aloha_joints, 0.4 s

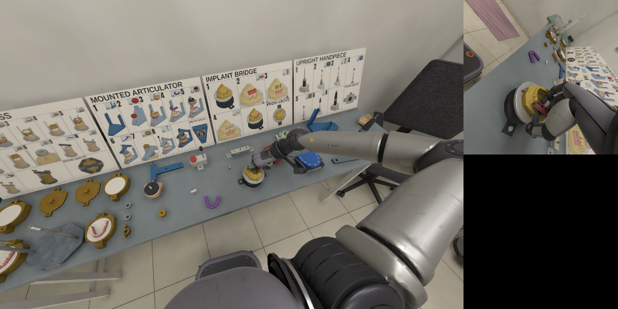R joints 134 68 21 113 135 36 101, 416 -201 61, 12 -1 -99, 13 99 0, 12, tips 15 21 90, 14 57 91, 5 35 60, -8 34 55. Torso joints 752. Base. Head -14 54. Camera 121 -21 615, 57 -14 -81, -24 -97 0
[2.337, 1.188, 0.366, 1.977, 2.358, 0.622, 1.761, 0.15, 0.015, 0.021, 0.090, 0.014, 0.057, 0.091, 0.005, 0.035, 0.060, -0.008, 0.034, 0.055, 0.752, 0.000, 0.000, 0.000, -0.242, 0.942]

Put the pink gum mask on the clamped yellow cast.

[2.552, 1.222, 0.140, 2.135, 2.095, 0.399, 1.890, 0.19, 0.015, 0.021, 0.090, 0.013, 0.062, 0.092, 0.005, 0.037, 0.065, -0.008, 0.034, 0.054, 0.752, 0.000, 0.000, 0.000, -0.241, 0.941]
